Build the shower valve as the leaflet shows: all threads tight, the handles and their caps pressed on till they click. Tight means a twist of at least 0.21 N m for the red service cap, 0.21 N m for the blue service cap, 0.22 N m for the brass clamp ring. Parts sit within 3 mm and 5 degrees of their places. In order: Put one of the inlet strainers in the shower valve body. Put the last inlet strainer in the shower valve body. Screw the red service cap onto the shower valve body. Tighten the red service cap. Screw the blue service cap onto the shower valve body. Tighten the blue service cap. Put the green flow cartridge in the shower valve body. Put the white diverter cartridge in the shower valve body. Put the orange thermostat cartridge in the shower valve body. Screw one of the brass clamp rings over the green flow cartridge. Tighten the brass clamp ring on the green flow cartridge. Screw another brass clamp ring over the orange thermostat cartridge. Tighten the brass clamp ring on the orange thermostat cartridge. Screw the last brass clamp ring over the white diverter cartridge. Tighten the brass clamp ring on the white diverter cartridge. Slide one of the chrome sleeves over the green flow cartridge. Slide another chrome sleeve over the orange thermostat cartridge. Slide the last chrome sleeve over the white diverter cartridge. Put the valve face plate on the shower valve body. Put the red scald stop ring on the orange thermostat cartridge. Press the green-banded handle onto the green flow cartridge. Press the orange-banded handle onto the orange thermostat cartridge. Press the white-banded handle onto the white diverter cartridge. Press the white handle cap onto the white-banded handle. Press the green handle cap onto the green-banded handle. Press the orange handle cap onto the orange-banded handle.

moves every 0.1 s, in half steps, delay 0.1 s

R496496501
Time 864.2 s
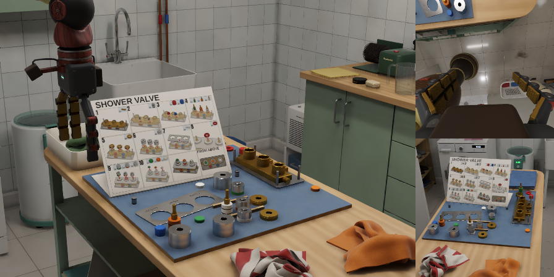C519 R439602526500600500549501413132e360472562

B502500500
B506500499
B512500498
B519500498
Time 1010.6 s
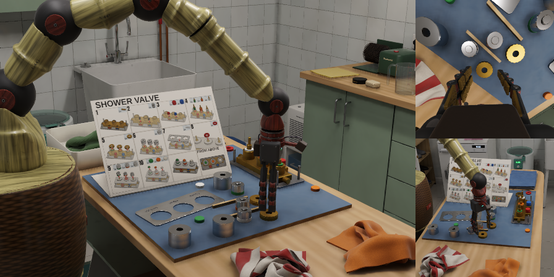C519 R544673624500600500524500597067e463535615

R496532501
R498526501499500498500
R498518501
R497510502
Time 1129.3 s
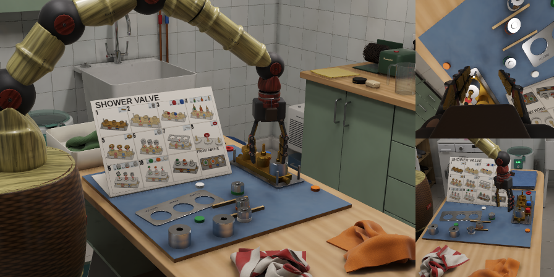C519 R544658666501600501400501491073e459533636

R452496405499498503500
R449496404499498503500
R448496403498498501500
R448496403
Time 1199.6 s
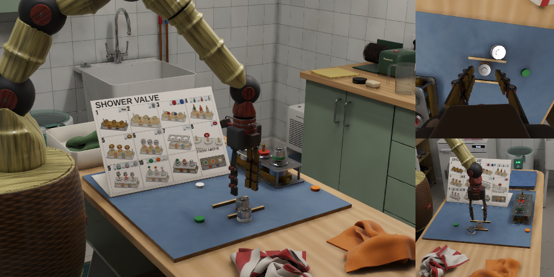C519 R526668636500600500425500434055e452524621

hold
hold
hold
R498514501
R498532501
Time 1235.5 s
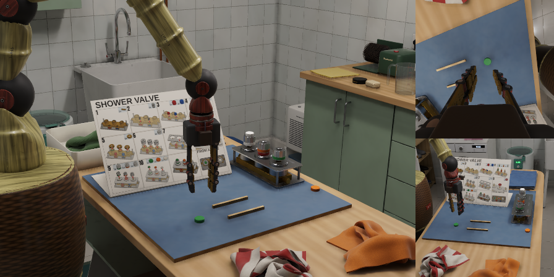C519 R496662619500600501404501473043e431508612

R492560488497500499500
R496534498
R496512501
hold
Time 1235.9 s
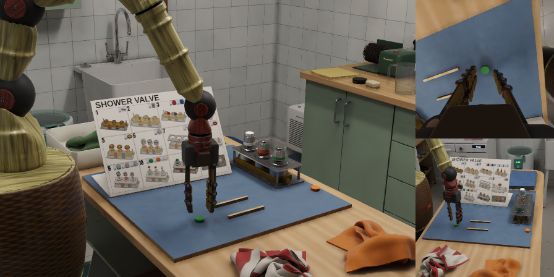C519 R496674617500600500404500473043e438515612

hold
hold
hold
hold
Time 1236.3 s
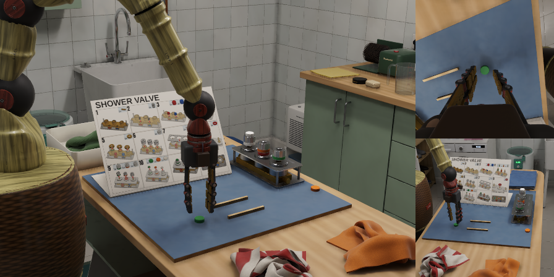C519 R495674617500600500404500473043e439515612

R499498503
hold
R497496502
hold
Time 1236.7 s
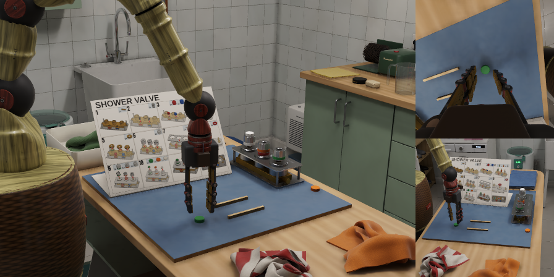C519 R496674617500600500404500473043e439516612

R497496499
R499500498
R497508499
R496520498
R496526498
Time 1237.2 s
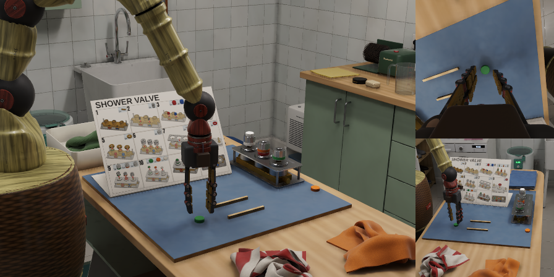C519 R495674617500600500404500473043e439516612

R497526499
R497518499
R497510499
R497504499
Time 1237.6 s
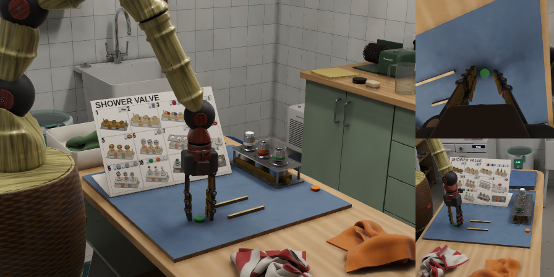C519 R495680617500600500404500473043e443519612

hold
hold
R498496501500500500473
hold
hold
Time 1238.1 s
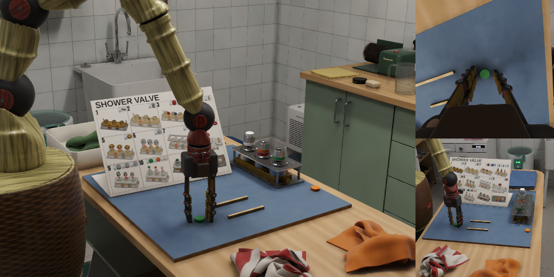C519 R495681617500600500404500473043e443520612

hold
hold
hold
hold
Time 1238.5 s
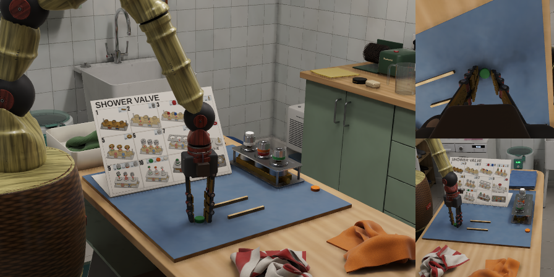C519 R495681617500600500404500473029e443520612

hold
hold
hold
hold
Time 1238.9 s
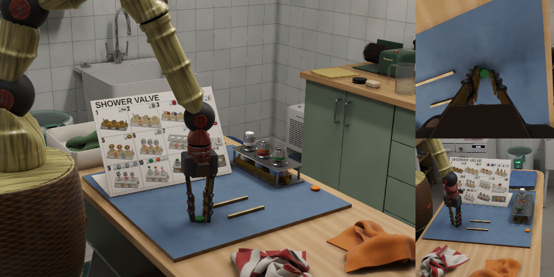C519 R495681617500600500404500473026e443520612

hold
hold
hold
R497496499
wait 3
R497476499
R498450501
R503420508
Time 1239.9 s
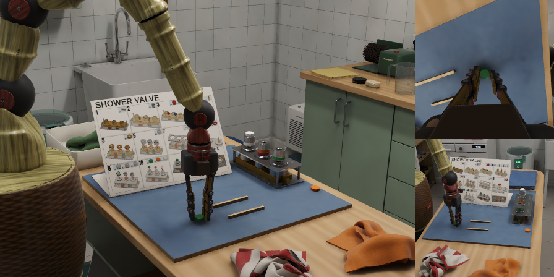C519 R495678617500600500404500473026e442519612

R509406516
R527402532
R538410549
R554424565
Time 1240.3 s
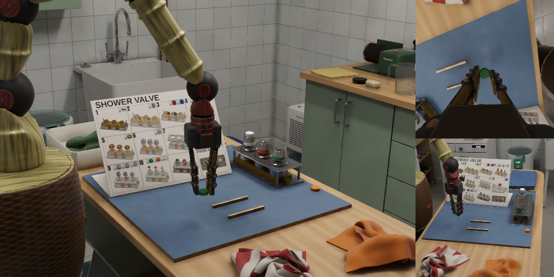C519 R499660622501600500404500473026e433510613

R563438573501502502500
R569456579
R569468583
R571478585
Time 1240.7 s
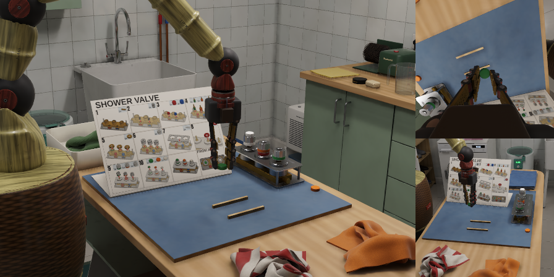C519 R513648638499600500404499474026e435509619

R571484585
R572492584
R572496584
R572498584
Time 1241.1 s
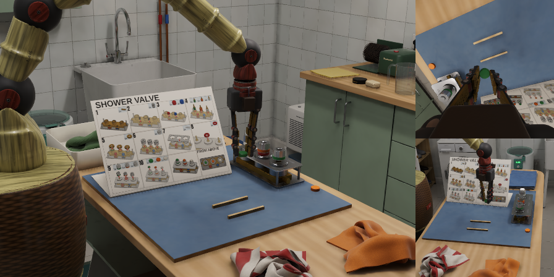C519 R528646656499600499404499474026e444516628

R572498584501502497500
R572498587
R571500585
R568502582
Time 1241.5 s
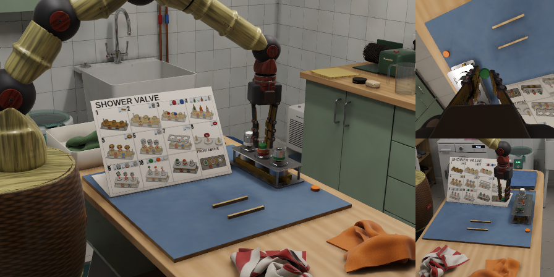C519 R543647674499600499403499474026e455528638

R564506572
R546512553
R528518530
R510510510
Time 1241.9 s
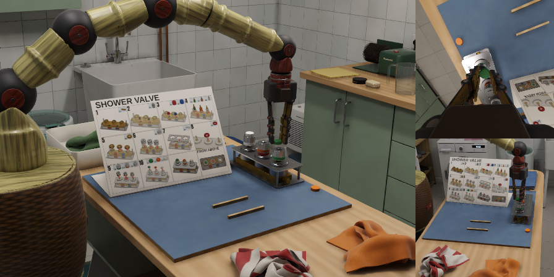C519 R555650689499600499403499474026e464543646

hold
R497496495
hold
hold
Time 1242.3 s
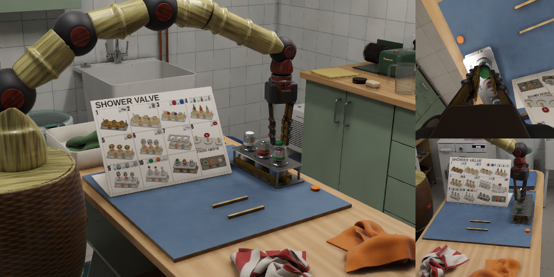C519 R556650689500600500403500474026e465545647

hold
hold
R499496496
hold
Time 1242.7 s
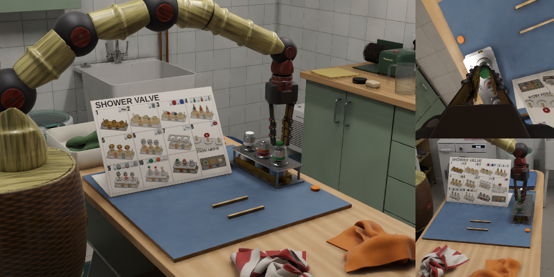C519 R556651689500600500403500474026e465546647

hold
R498498497
hold
R496500498
R497504499
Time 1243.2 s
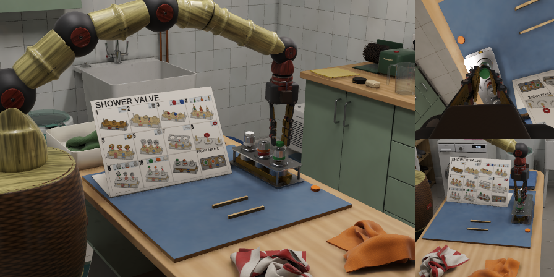C519 R557651689500600500403500474026e465546647

R497506499
R497506499
R496504498502500499500
R496504498
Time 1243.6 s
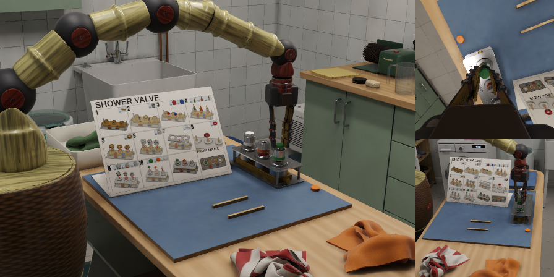C519 R557652689500600500403500474026e466547648

R498504497
R498506497
R499508498
R498498497
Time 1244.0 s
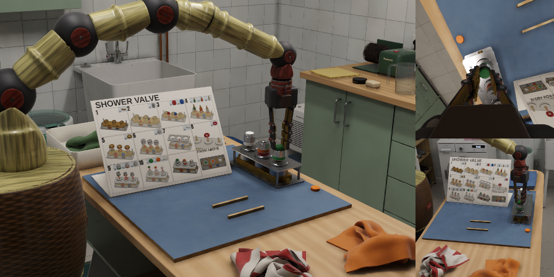C519 R556654689500600500403500474026e466547647

hold
hold
R497498499
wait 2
R496502498
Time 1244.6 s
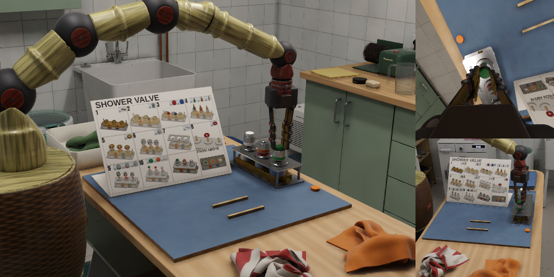C519 R557654689500600500403500474026e466547648

R496506498
R496510498
R497514499
R497516499
R497514499
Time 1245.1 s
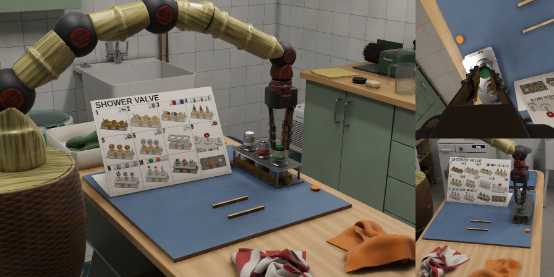C519 R557654689500600500403500474026e466548648

R497508499
R497502499
R497498499
R497496499
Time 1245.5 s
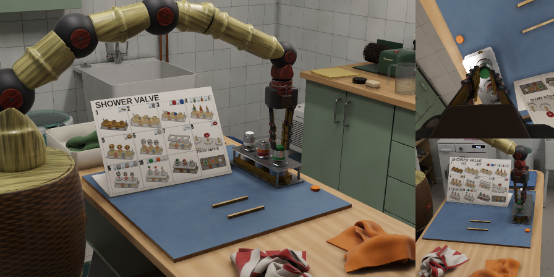C519 R557654689500600500403500474026e466548648

R497494499
hold
hold
R497494499502500499510
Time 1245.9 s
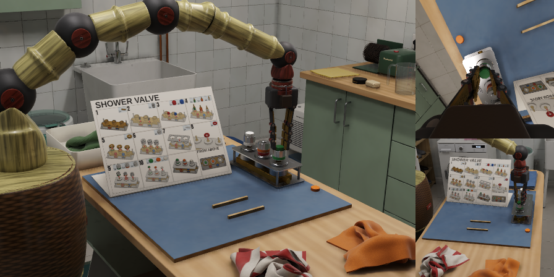C519 R557654689500600500403500474026e466548648

hold
hold
hold
hold
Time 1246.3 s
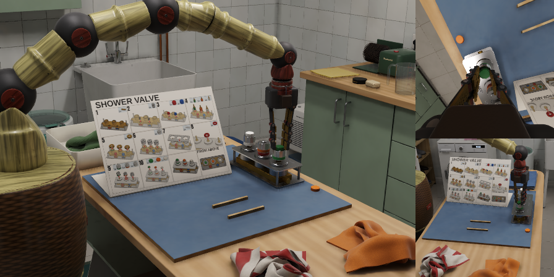C519 R557654689500600500403500474026e466547648

hold
hold
hold
R499486496500504500500
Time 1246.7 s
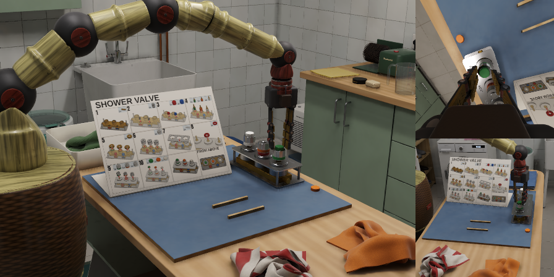C519 R556654690500600500403500474036e466547648

R501466494500510500500
R520454484503522501507
R550456463504540499500
R576474445506554501500
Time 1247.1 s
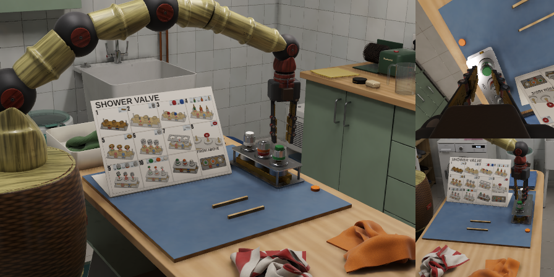C519 R560647688500600501401500486036e466546646

R592492439506560501500
R587522443506562501500
R573554450506564498500
R549578462505562497500
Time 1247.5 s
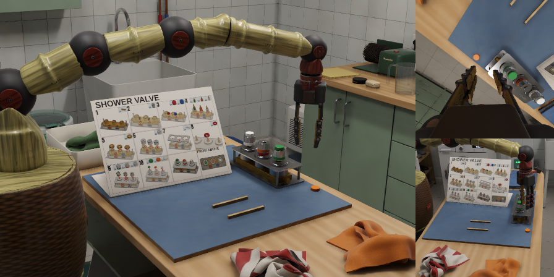C519 R578648677500600505404499529043e477562641

R527588476504560495500
R509582489504550495500
R499566496504534495500
R495540496502518496500
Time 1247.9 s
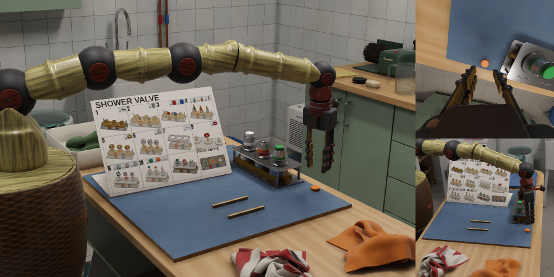C519 R585666673504600507423499563043e481579638

R493514497
R492500498499502498500
hold
hold
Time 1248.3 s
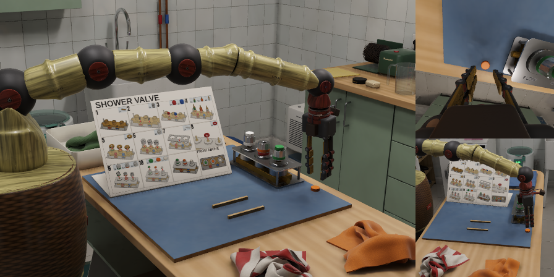C519 R585670673506600507426500568043e481579638

R492516498
R492536498
R489548498
R492540498
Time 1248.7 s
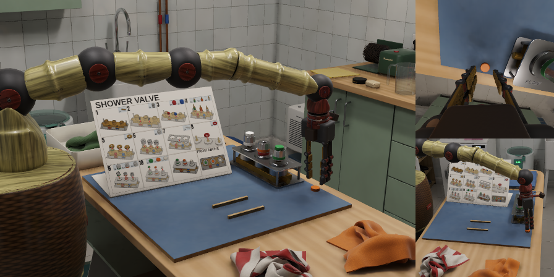C519 R585675673505600506426500568043e482582638

R492526498
R493514497
hold
hold
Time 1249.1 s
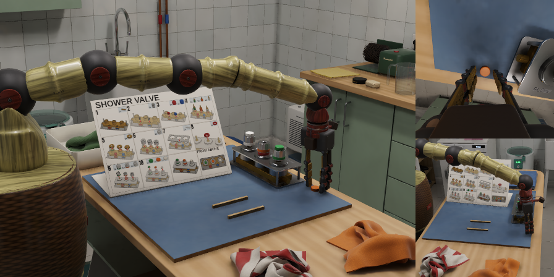C519 R585681673506600506426500567043e482586638

hold
R492496498500500500473
hold
hold
hold
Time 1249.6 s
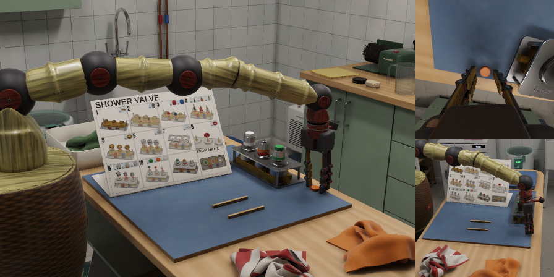C519 R585681673505600506426500567043e482587638

hold
hold
hold
hold
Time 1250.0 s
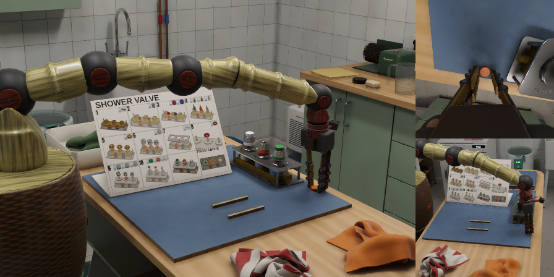C519 R585681673505600506426500567027e482587638

hold
hold
hold
hold
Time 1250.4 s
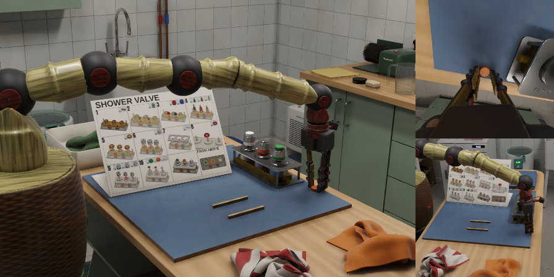C519 R585681673505600506426500567027e482587638

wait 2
R489494498
R484494499
R486494497
hold
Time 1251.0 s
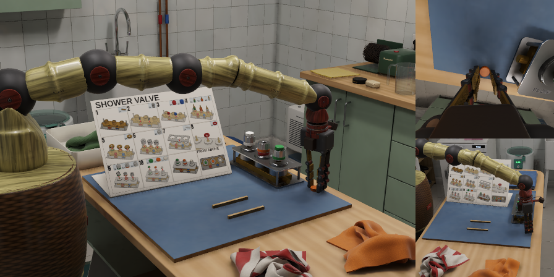C519 R584681673506600506426500567027e482585638

hold
hold
R492476498
R492450498
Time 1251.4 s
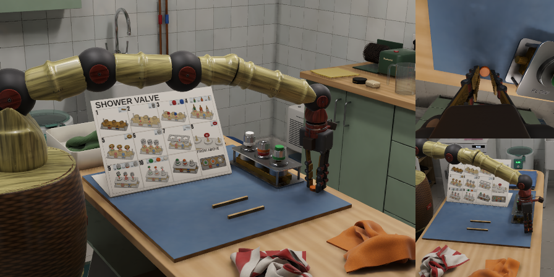C519 R584681673505600506426500567027e482584638

R489418502501498497500
R483406504500498500500
R474396515500498500500
R464398525
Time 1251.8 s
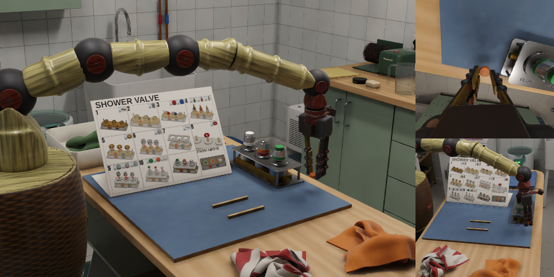C519 R583667673507600507426500567027e479572638

R450410540498498501500
R436428551499496503500
R425452564
R419470570
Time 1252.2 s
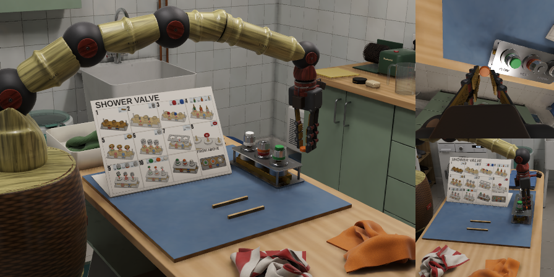C519 R574649681506600507425500566027e472553641

R413488572500498500500
R415496571
R419502565501498502500
R427506560
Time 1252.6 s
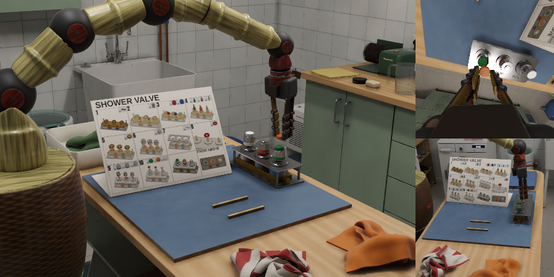C519 R556646696507600507424501565027e461540648

R447514543501498502500
R468518524
R487514506
hold
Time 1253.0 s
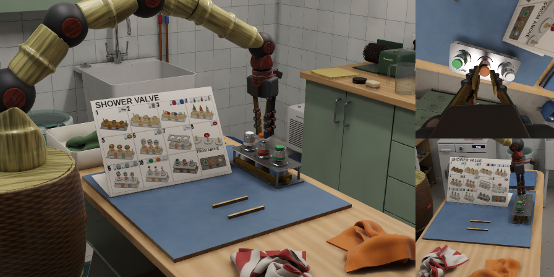C519 R545649706506600506423500564027e456538652

R498496497
hold
hold
hold
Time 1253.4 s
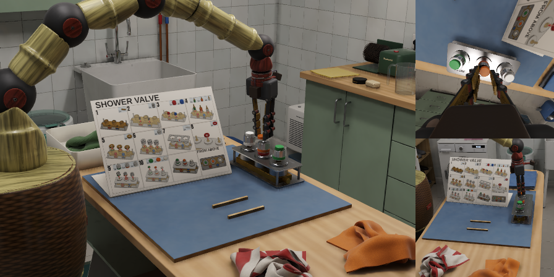C519 R545650706506600507423500564027e456538653

R501496497
R505496497
hold
hold
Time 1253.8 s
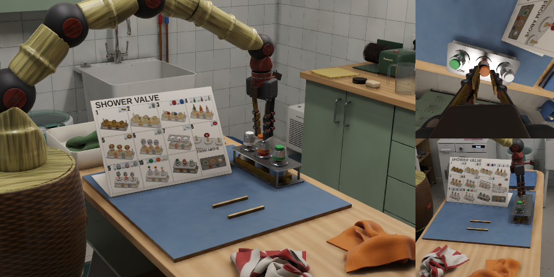C519 R545650706506600507423500564027e456538653

hold
hold
R499500498
R502504499
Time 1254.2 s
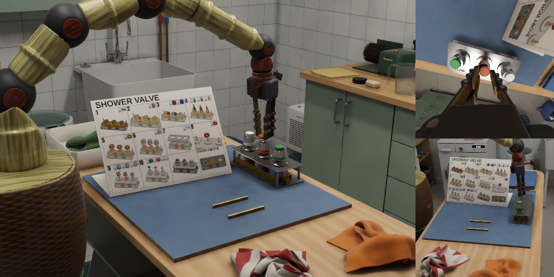C519 R545650706506600507423500564027e457538653

R506506501
R506504501
R502502499
R498502497
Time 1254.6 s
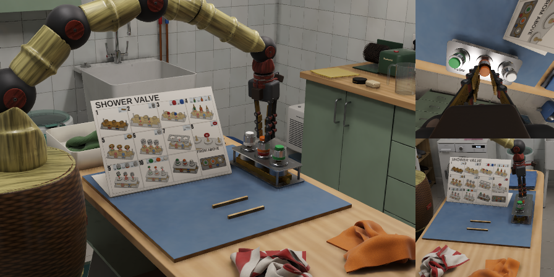C519 R547652707505600507423500564027e458540653

R498504497
R498504497
R498506497
R498506497
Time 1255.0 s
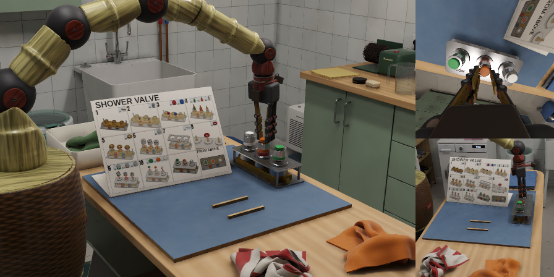C519 R546654707506600507423500564027e458541653

R498496497
hold
hold
hold
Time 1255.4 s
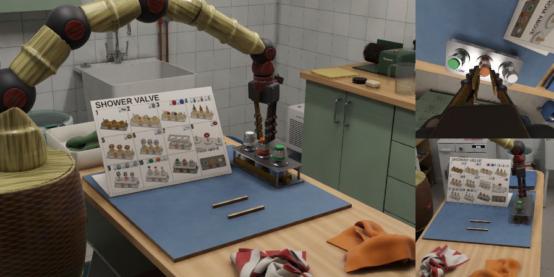C519 R546654707506600507423500564027e458541653

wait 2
R498502497
R499506498
R499510498
R499514498
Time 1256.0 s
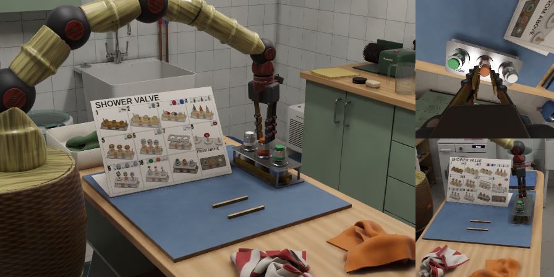C519 R546654707506600507423500564027e458541654

hold
hold
R496508498
R496502498
